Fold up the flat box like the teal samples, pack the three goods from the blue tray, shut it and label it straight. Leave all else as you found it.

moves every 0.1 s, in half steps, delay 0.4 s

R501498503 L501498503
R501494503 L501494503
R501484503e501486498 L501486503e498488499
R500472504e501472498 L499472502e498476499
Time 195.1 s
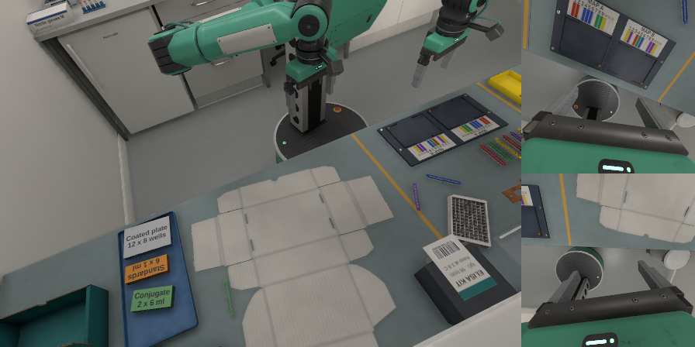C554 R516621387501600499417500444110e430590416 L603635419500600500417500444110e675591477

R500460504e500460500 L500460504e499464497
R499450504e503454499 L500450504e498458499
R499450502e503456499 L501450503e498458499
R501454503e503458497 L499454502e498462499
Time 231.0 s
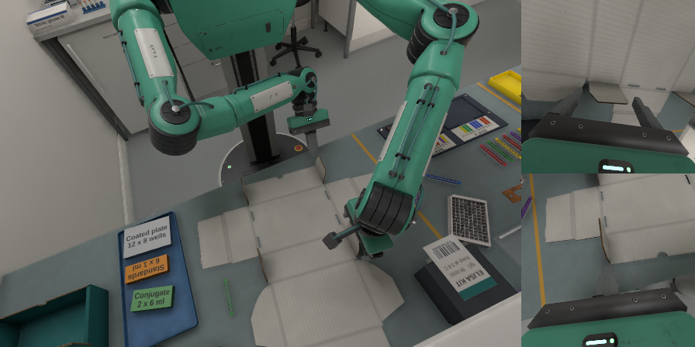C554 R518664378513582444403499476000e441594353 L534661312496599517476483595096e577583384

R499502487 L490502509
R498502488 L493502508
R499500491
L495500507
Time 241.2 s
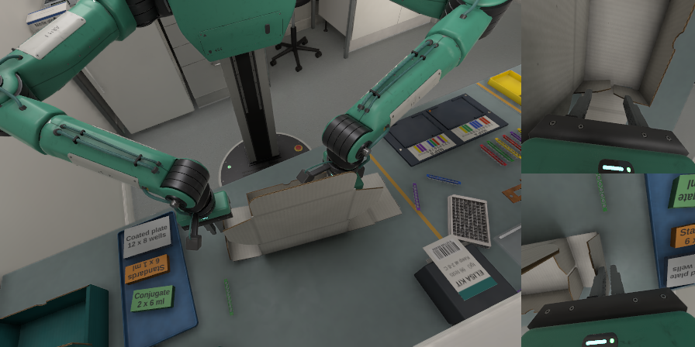C554 R453652319500600500403500477019e371565349 L527654335500600498477502597060e596577395

R551496512e544498487
R551506512500500500510
R548510510
R541518510498500499504 L502510505
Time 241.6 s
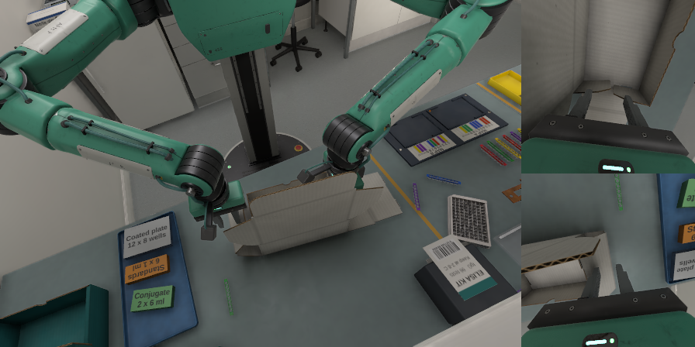C554 R463647321500600500403500477039e379562347 L527654336500600498477502597060e595577395

R527522507484500496500
R516524504471500493494
R509524506462500492500
R509522506462500492496e503502499
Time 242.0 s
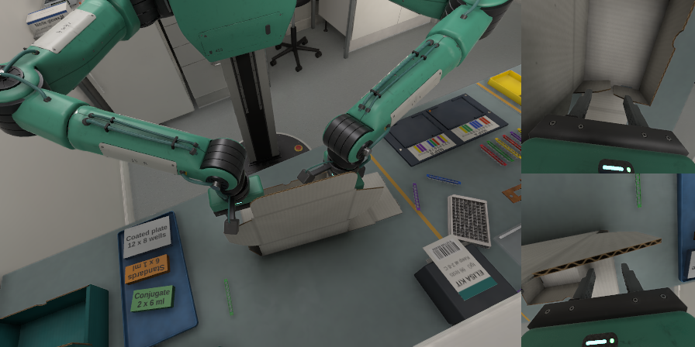C554 R473648323500600500403500477054e388564345 L527654336500600498477502597060e596578395

R507522505464500492500e503506499
R501528503464500492493e500518500 Le496510499
R495538502465500490500e497532501 L501510503e496512499
R494530500467498491491 Le498502499
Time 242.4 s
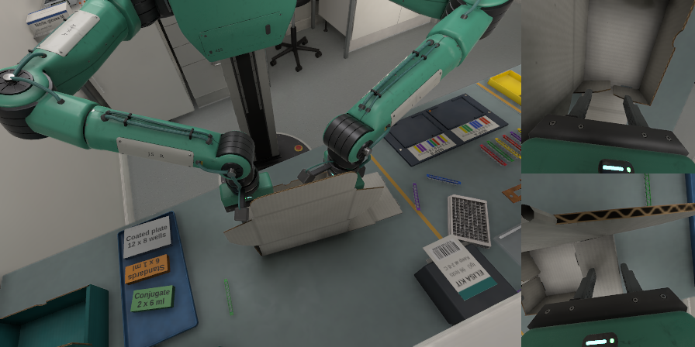C554 R476653323504598479403500477043e387564345 L527654336500600498477502597060e596577396

R491524501479500494500
R491522501492500499493
R487516499
R487518499500500500494
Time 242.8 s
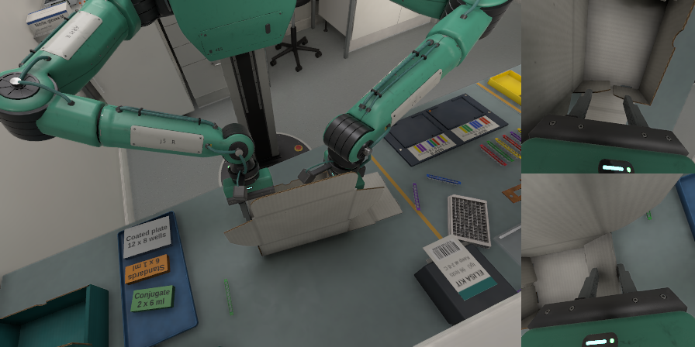C554 R476657323510588454403500478030e387568345 L527654336500600498477502597059e596578396

R486524499502500501493 L500512504
R486530499501500503491 L500514504
R487534499502502507492
R492536499501502509495
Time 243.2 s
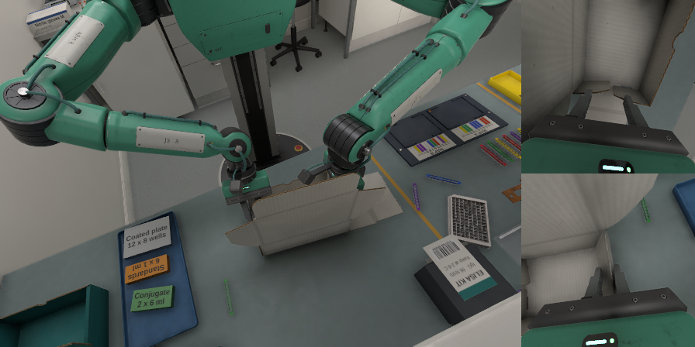C554 R475660323512584448403500477020e385571345 L527654336500600498477502597059e596577395

R492532499502500507495
hold
R492532499
R492536499
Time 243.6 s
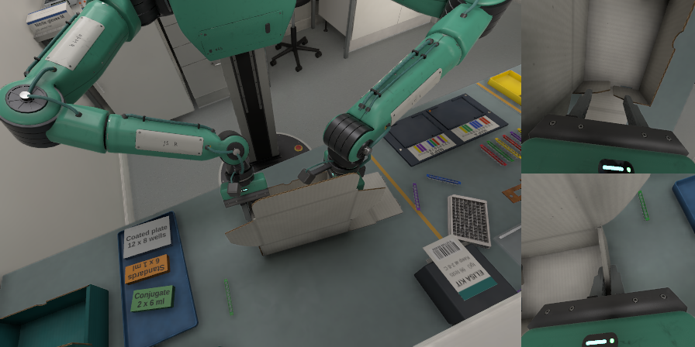C554 R474663323512584447403499477009e386573345 L527654336500600498477502597059e595577395

R490544498
R490552498502502505507e513522499
R490560498
R491556496
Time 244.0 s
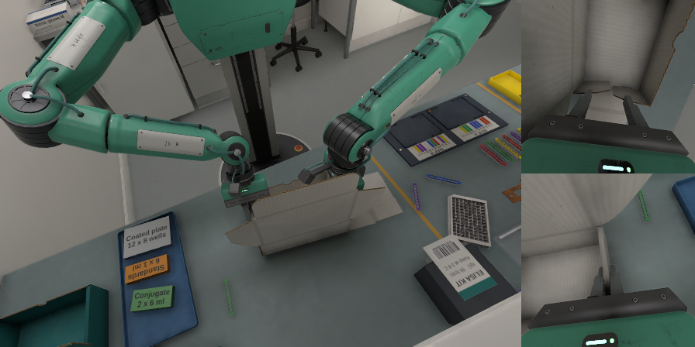C554 R474663323512584447403499476008e385573345 L527654336500600497477502597059e595578395

R492540499
R493540497500502504509 L501514503
R493540497499502502500
R493534495497500497500
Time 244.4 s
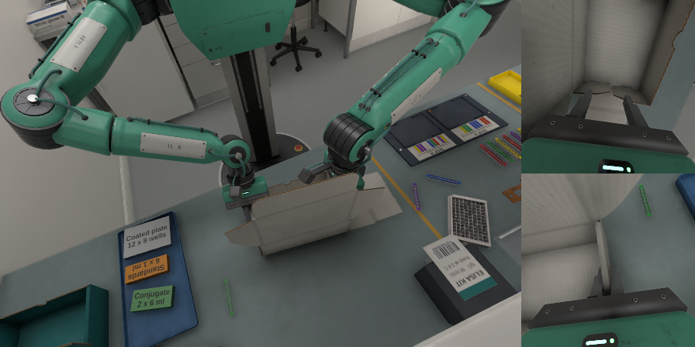C554 R474667323512584448403499477009e386575345 L527654336500600498477502597059e595577395

hold
hold
hold
R497520492490500498510 L501490503
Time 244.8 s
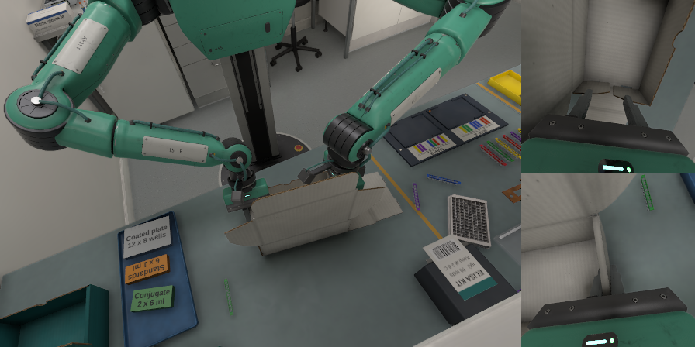C554 R474669324511586451403499477010e386576345 L527654336500600498477502597059e595577395

R500512494490500498504 L503470503503498499460
R500510494 L519468506500484500460
L538480513500470500460
L550494515500462500470
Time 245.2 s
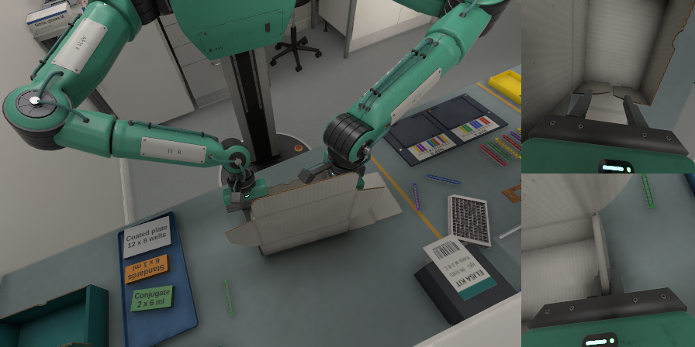C554 R474669324512587452403500477010e386576346 L527654336500600498477502597059e596577395

L546498514500460500500
L544504513502462501500
L547508512502462501500e526498527
L551514512500460500500
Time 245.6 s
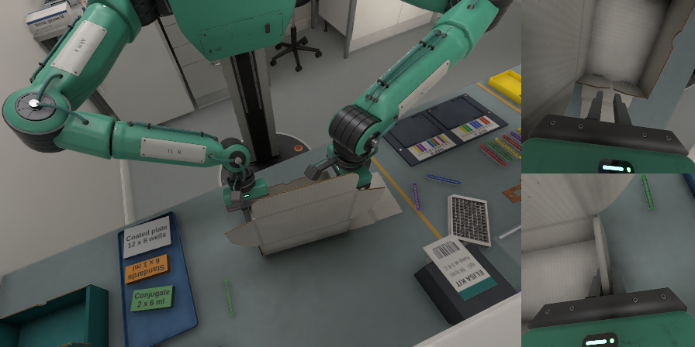C554 R474669324513586450403501477014e386576346 L531649337500600498467502594020e599575398

L553518513500460500500
L553520513500462500500
L549520511500462500500
L548520510500460500500
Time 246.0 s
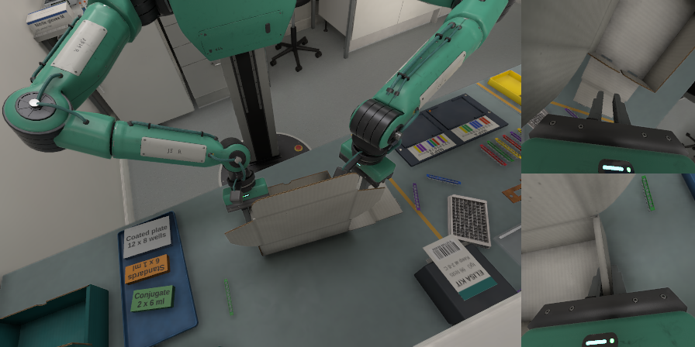C554 R474669324513586450403501477014e385576346 L542650340500600499439501579000e606575406

L548520510500460500500
L547520512500462500500
L548520510500462500500e515502523
L548520510500462500500
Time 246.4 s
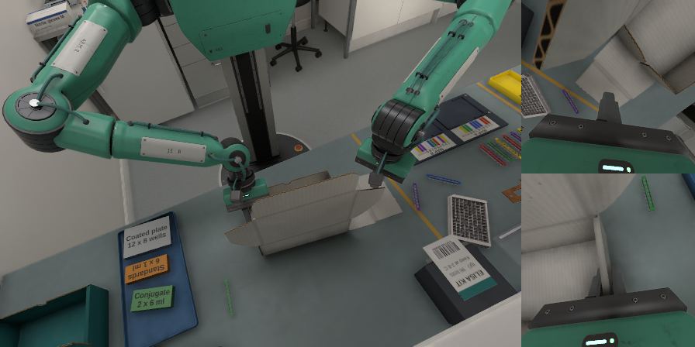C554 R474669324513586450403501477014e385576346 L553654342500600499419501559000e611577413

L544518509502464501500
L527512507500476500500
L510504502
L499500502500500500500
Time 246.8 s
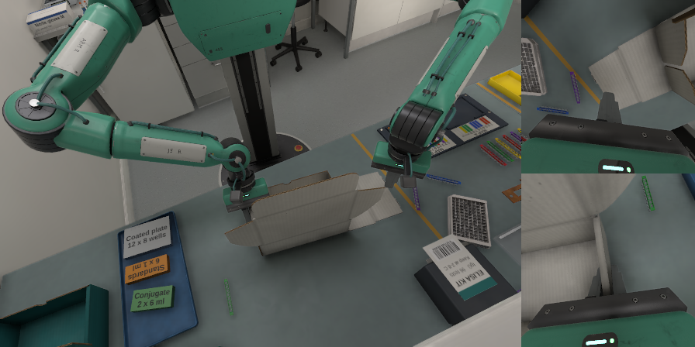C554 R474669324513586450403501477014e385576346 L562658344500600499407500537000e614578417

hold
hold
hold
hold
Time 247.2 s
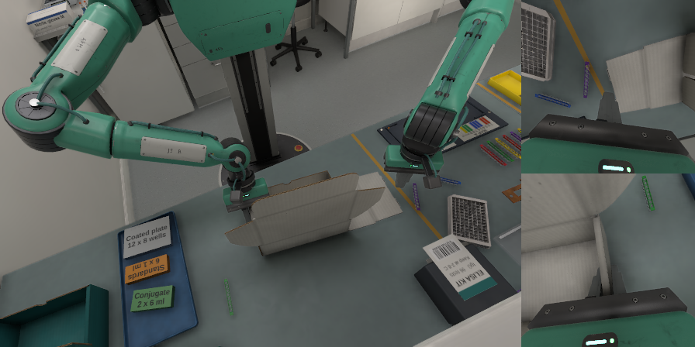C554 R474669324513586450403501477014e385576346 L568661345500600500402500520000e616579420

L498500499
L496500499
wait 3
L502510501500484500500
L502522501500466500500
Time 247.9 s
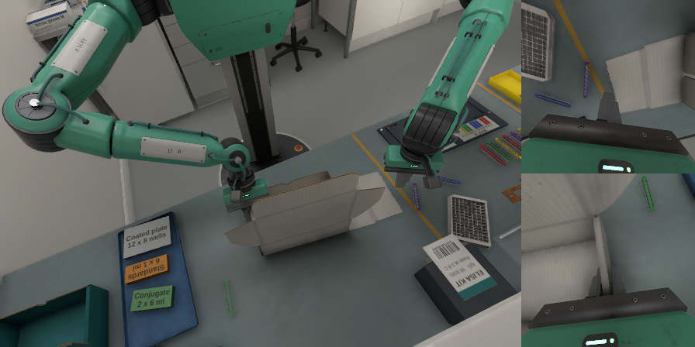C554 R474669324513586450403501476014e385576346 L568661345500600500402500521000e616579420

L503530503500458500500
L502530505501458498500
L503528503501460498500
L501526503500462500500e494510493
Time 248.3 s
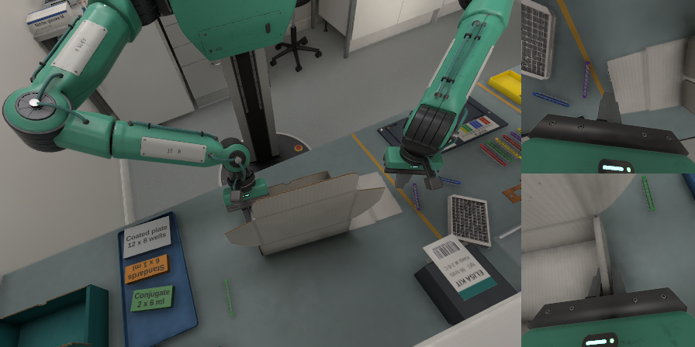C554 R474669324513586450403501476014e385576346 L568663345500600500400500509000e616581420

L499526502498476499500
L496520500498490499500
L488512497
L481504494
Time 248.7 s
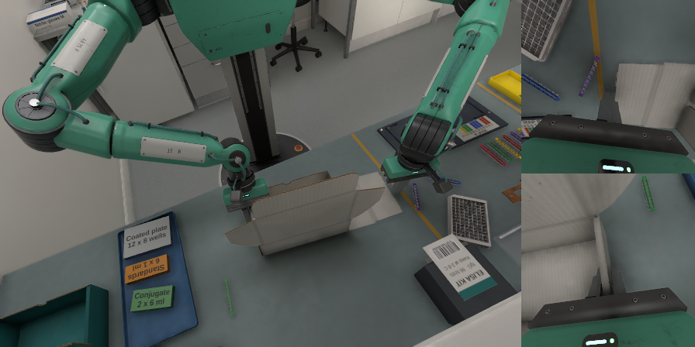C554 R474669324513586450403501476014e385576346 L569669346500600501402500480000e615584420

L479504494
L484502496
L488498497
L488494497
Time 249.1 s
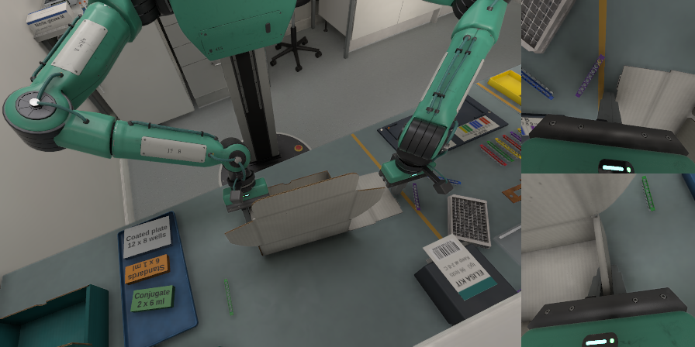C554 R474669324513586450403501476014e385576346 L568671346501600500403501475000e614584420

L488488497
L488480497
L484472498
L480464496
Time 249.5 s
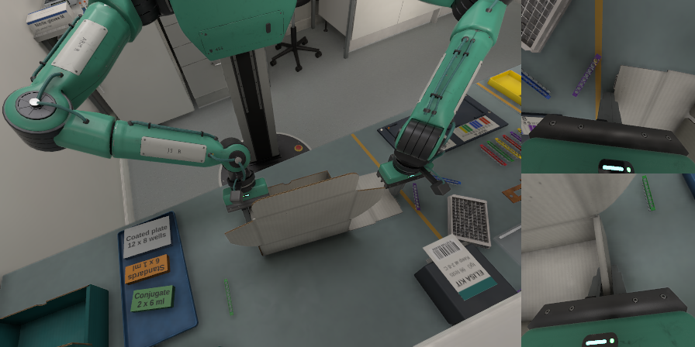C554 R474669324513586450403501476014e385576346 L567671346501600500403501475000e614585419

L475460497
L472458495
L462458492
L456462491
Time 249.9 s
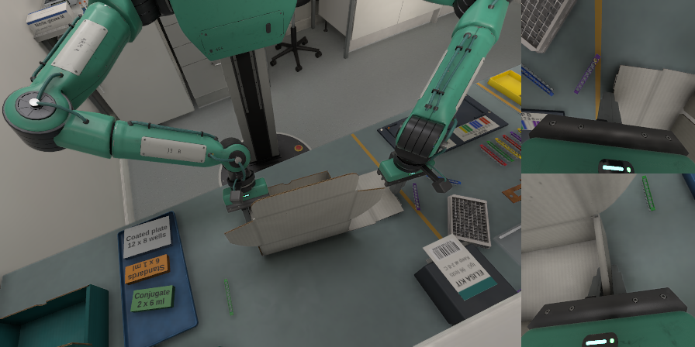C554 R474669324513586450403501476014e385576346 L567667345501600500403501475000e614583419

L451472489e483490472
L451486489e481496471
L452504490e481504473
L462512492
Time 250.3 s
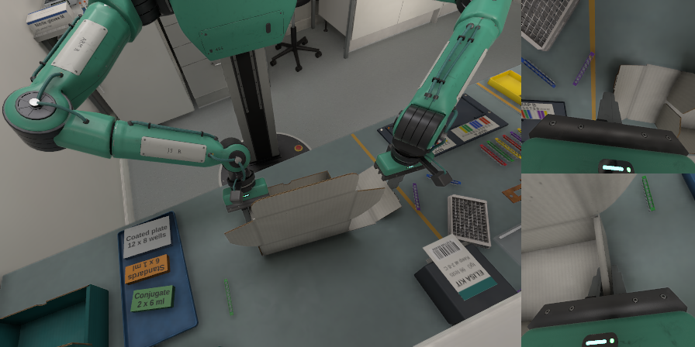C554 R474669324513586450403501476014e385576346 L562659344501600500403501476000e614581417

L478512496
hold
hold
L499498502
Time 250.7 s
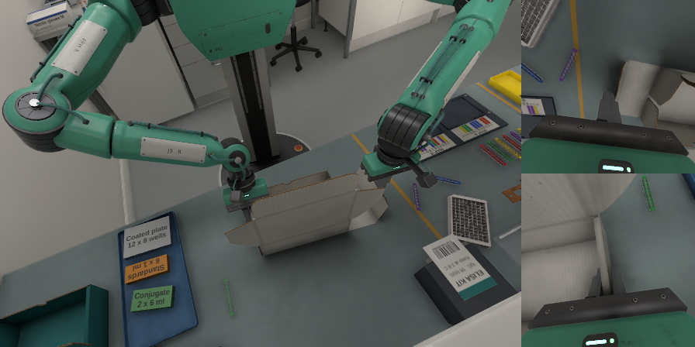C554 R474669324513586450403501476014e385576346 L553657342501600500403501476000e610580411

L497496501
L488482497
L477466493500500500510
L468458489
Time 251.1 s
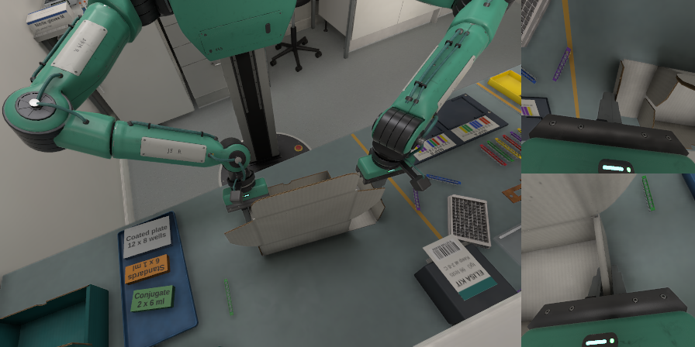C554 R474669324513586450403501476014e385576346 L552658342500600500403500476000e609580411

L463460490500500500519
L458466487
L456472487500500500510
L451480487
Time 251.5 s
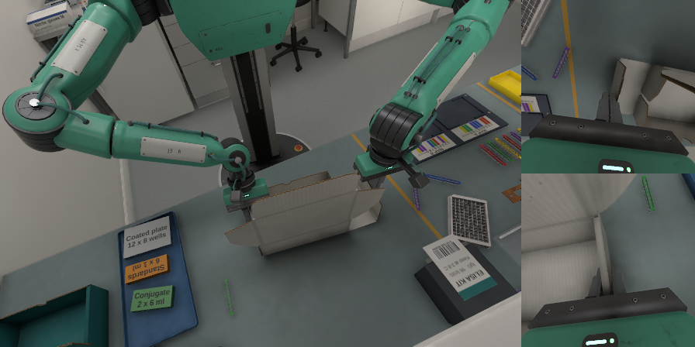C554 R474669324513586450403501477014e385576346 L549653341500600500403500476010e609579410

L451488487500500500511e470494467
L449498486e467498465
L452504485499500502510e466506467
L454514486e470510473
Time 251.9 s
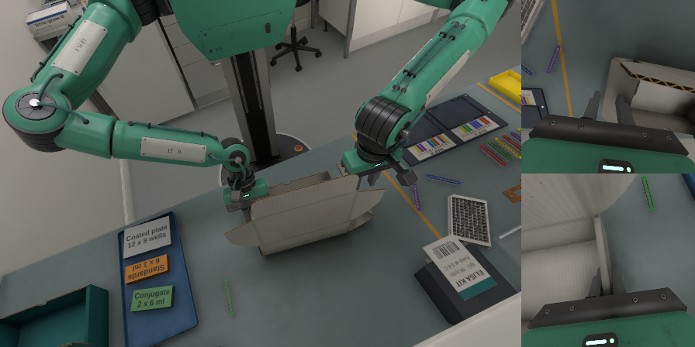C554 R474669324513586450403501477014e385576346 L541647339501600500403501476029e605577405

L459520488496500499503e471512476
L471522493484500496500
L484522496471500493495
L492522499462500492500
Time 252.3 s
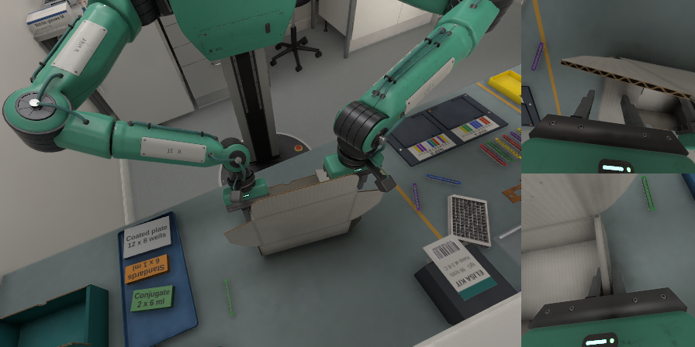C554 R474669324513586450403501477014e386576346 L529647336500600500403500476050e597577397

L491522501462500492495
L493524502463500490500
L497526501463500490493
L503536503464500492500e504524510
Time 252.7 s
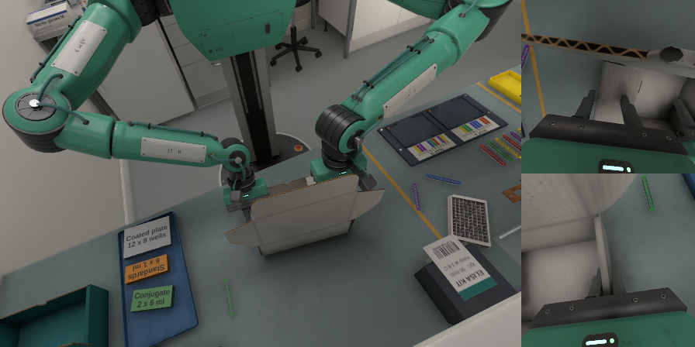C554 R474669324513586450403501477014e386576346 L525651334504598483403500476048e596579396

L499530502466502493491
L503526503480502496500
L502528505494502500490
L507524503499500502500
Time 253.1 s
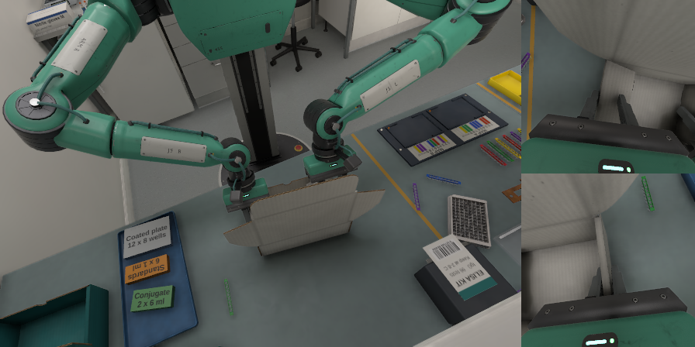C554 R474669324513586450403501477014e386576346 L525655334512589457403501475036e598583399

L505524504502500501494
L507530503
L507536503503500499491
L507540503503498497491
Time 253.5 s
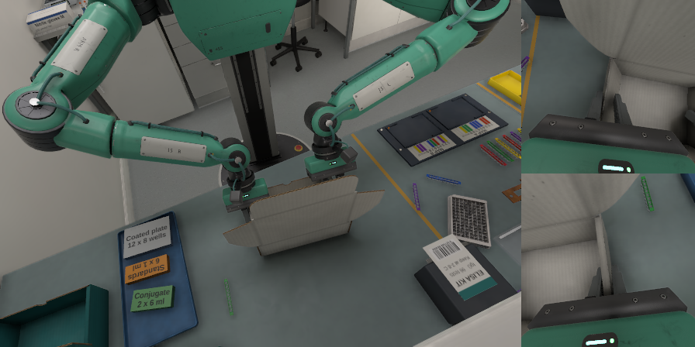C554 R474669323512586450403501477014e385576346 L526659335513584448403500476021e599585401

L503540503505498493494
L501530503504500495489
L499530502
L501532503
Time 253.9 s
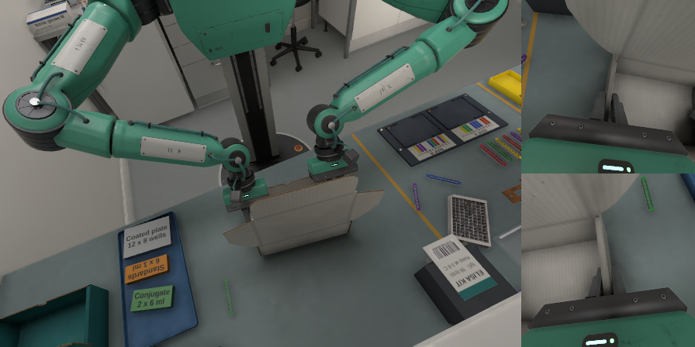C554 R474669323512586450403500477014e386576346 L528662335513584447403500476010e600587402

L501536503
L501544503
L501552503504496495507
L503560503e481522488
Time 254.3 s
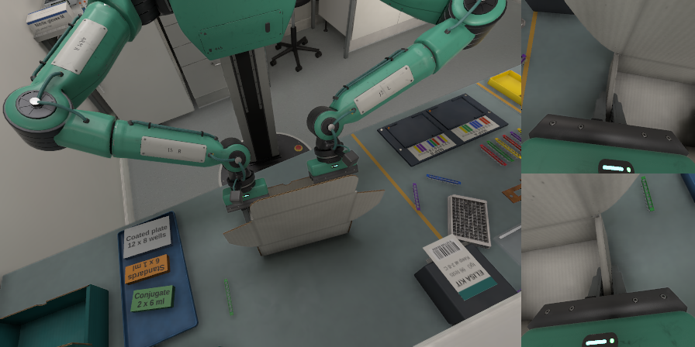C554 R474669323512586450403501477014e386576346 L528662335513584447403501477008e600587402

L502562501e484526491
L503542499e486520492
L503540499502498494509e486518492
L503540499501498498500
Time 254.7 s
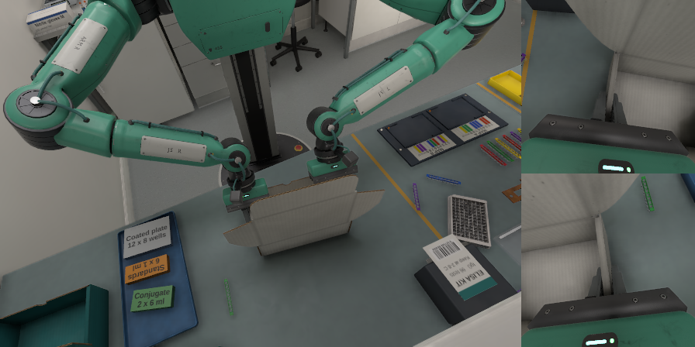C554 R474668324512586450403501477014e386576346 L528666335513584448403500477009e599589402

L501532496496498500500
L503532497494498500500
hold
hold
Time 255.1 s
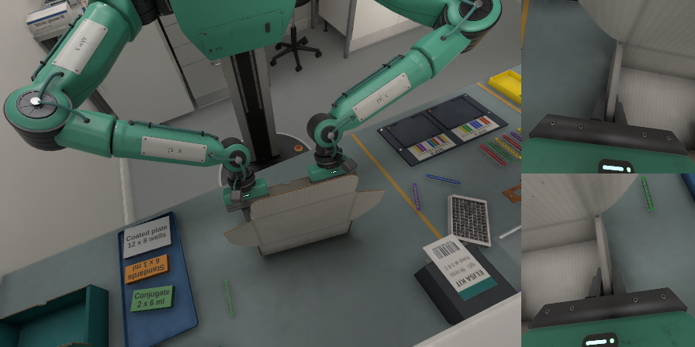C554 R474669324512586450403500477014e386576346 L528668336512586451403501477010e599589401

R498502495496500500510e503496499 L502506494494500498514
R497486492499500502500 L502484494496500499500
R497466492511500504500 L502462494508500501500
R496450499525500508500 L502446501522500504500
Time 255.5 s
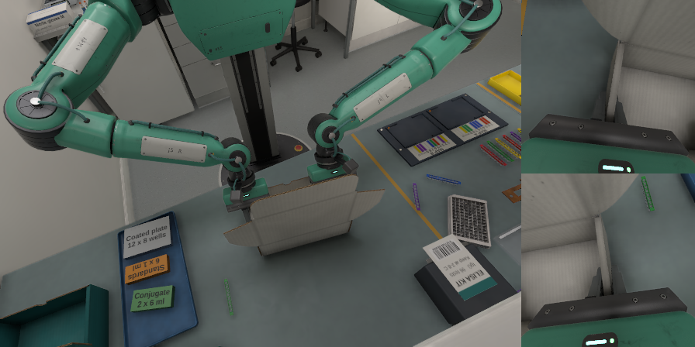C554 R474669324512586450403500477014e386576346 L528668336512586451403500476010e599590401

R499440504533500509500 L500440504531500508500
R500444504536500508500 L500444504535498510500
R501446503536500508500e507460498 L501446503538498508500e488458480
R497448503536502508500e509464499 L499448502536502508508
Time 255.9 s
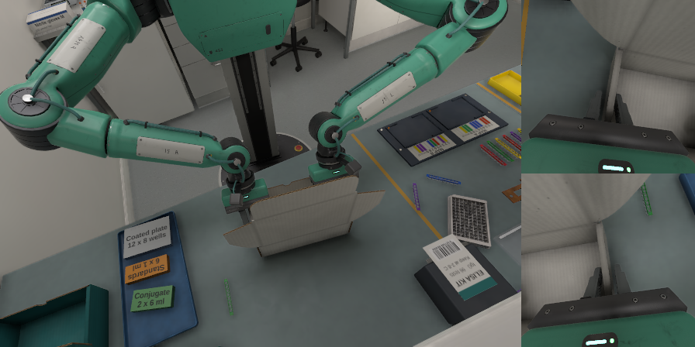C554 R473663322509590458403499477024e385570345 L528662335511590458403500476024e600585401

R485450505525514503500 L504452501519516507500
R470460510512530498500 L511458504499528508500
R449472514505538498500 L517460507488534508500
R433486512503540499500 L517462507488534508500
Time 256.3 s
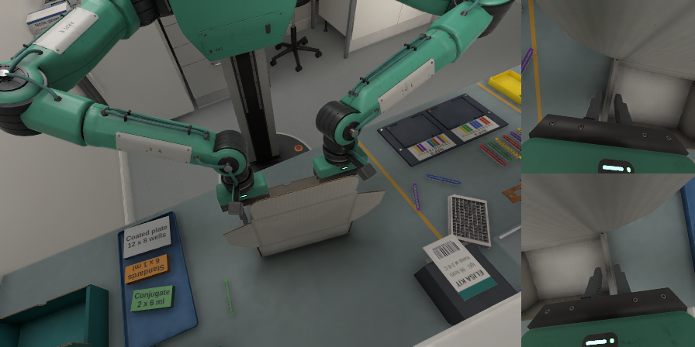C554 R473653323505598479403499477024e385563345 L528652336505598480403500476024e599578399

R424498508503540499500e438498521 L516466504489534506500
R421506505505538498500e442500522 L514466501489536506500
R422506506505538498500 L516466502486536507500
R425506505503538499540 L520466504488534508500
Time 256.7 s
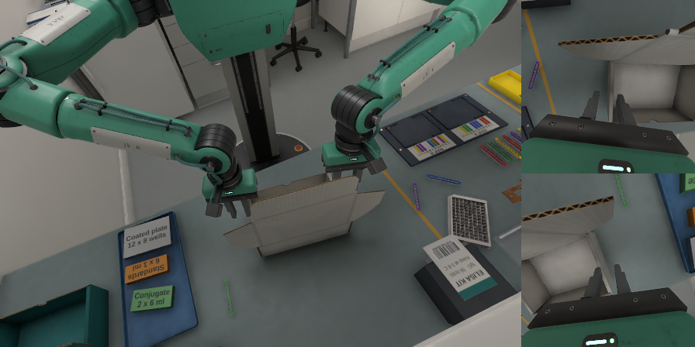C554 R464645325501599488400502501024e377558348 L531642336495598479400494498032e605573405

R427504505503540499540 L522466504488534508500
R426504501503538499540 L525466503488536508500
R427504499504538500540e450504529 L525468501486536507500
R426504496504538500532e451502530 L528468500486534507500e521492534
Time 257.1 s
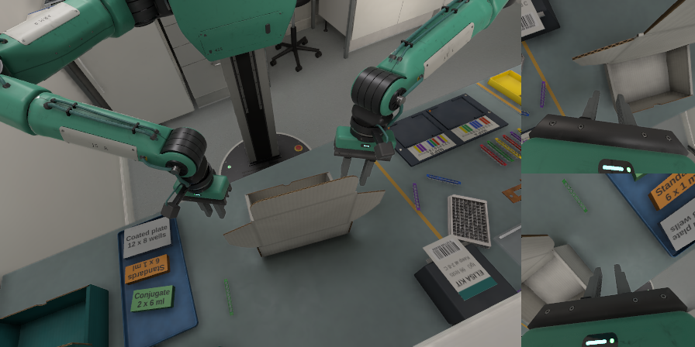C554 R448647325500600490404503528034e363558353 L535636336484595473403490524032e612571413

R429502495503540497500e453504533 L530468501489534506500e519492533
R427504495503540497500e452506535 L530468499489536506500
R426504496503538499500e456504534 L529472498488536508500
R426504496503538499500 L526474493488534508500
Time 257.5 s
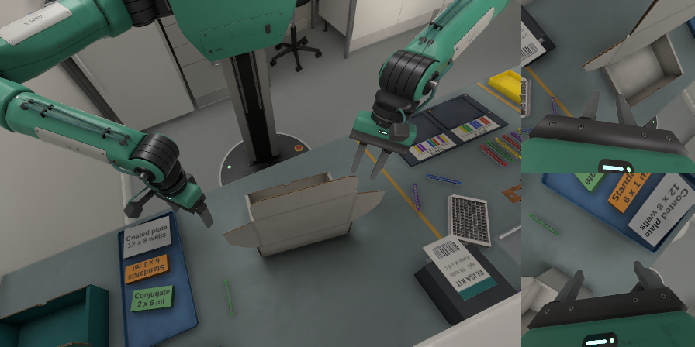C554 R433648325499600493416503554106e352559360 L540629336471591470413488549032e618570422

R425506494503538499500 L525480491488534508500
R425508494503538499500 L520482487486536507500
R431516496505538498500 L516490483487536506500
R439524497505538498500 L513494479489536506500
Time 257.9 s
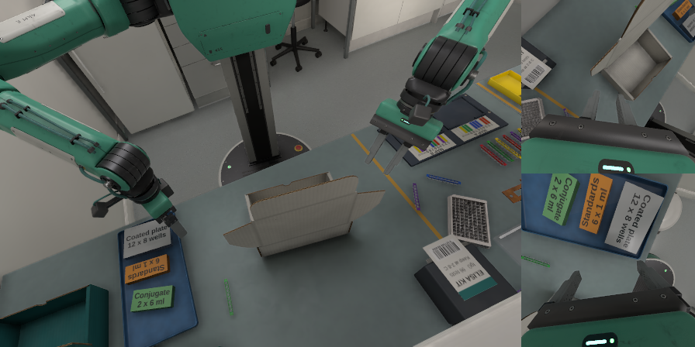C554 R418649324499600496434503575106e341560368 L546623336459587472429489570032e621570428

R446536496503538499500 L508498473488536508500
R452540496503536499500e489512511 L506502470488534508500
R470528499503524499500e496502505 L503504467486534507500
Re501500498 L503504467489532506500
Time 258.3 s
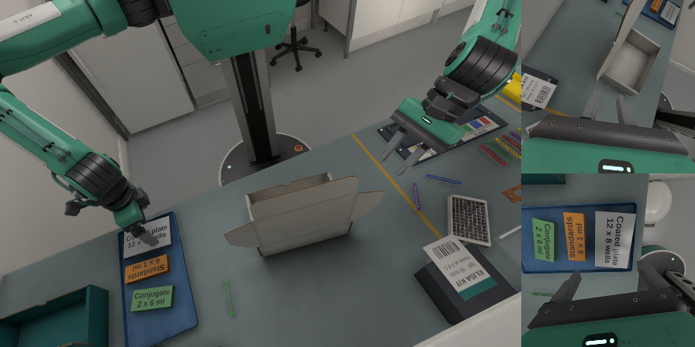C554 R403652322500600499457501590106e334562376 L550620332448582476450493586032e620573428

R499498502 L504504480492522503500
R501496503
hold
hold
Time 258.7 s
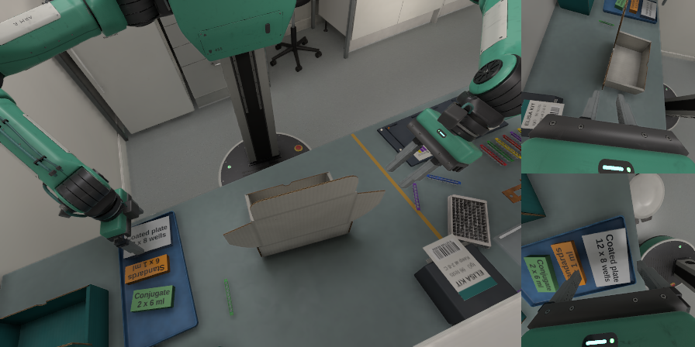C554 R396658321500600501474500597106e332564378 L550621325439577484472499596032e617578421

hold
hold
hold
L501498503
